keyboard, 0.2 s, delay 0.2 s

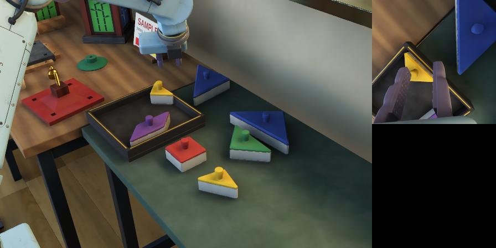R -61 488 982, -2 90 43, 100 1 3, 31. Camera 600, -4 56 82, 100 8 0

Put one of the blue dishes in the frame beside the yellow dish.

> d30 f11 w14 i1
